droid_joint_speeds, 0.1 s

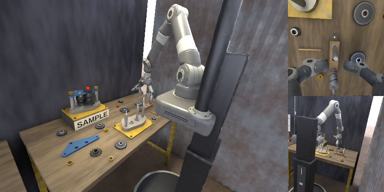R joints 36 34 11 116 -18 33 -27, 503 -208 163, 4 1 -100, 100 2 4, 30, tips 0 -28 158, 30 121 160, 0 26 160, -30 118 162. Torso joints 872. Base. Camera -159 665 589, 56 -74 -37, -77 -63 9

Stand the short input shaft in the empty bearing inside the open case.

[0.02, 0.02, 0.00, -0.02, 0.00, -0.01, -0.01, 0.80, 0.000, 0.000, 0.000, 0.000, 0.000, 0.000, 0.000, 0.000, 0.000, 0.000, 0.000, 0.000, 0.000, 0.000, 0.000, 0.00]
